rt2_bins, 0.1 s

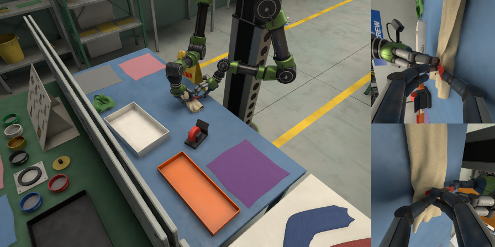R 418 54 37, -58 15 -80, -81 -2 59, 0, tips 0 -2 143, 12 3 146, -12 3 146. L 371 63 52, 95 -8 -31, -31 3 -95, 20, tips 0 22 146, 12 -15 146, -12 -15 146. Base. Camera 1062 915 944, -40 -57 -72, -80 60 -3

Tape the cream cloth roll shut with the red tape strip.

0 128 128 128 128 128 128 255 128 128 128 128 128 128 128 128 128 126 128 128 128 128 128 214 128 127 128 128 128 128 128 128 128 128 128 128
